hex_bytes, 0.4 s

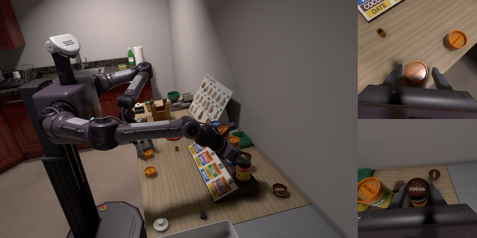R 220 575 757, 75 64 18, 23 0 -97, 55. L -219 685 1018, 43 87 -26, -53 0 -85, 71. Base. Camera 735, -3 45 89, 100 7 0

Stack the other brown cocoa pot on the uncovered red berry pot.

7867F885D8037F88018DE7797FE8ED8008008005B6800800800
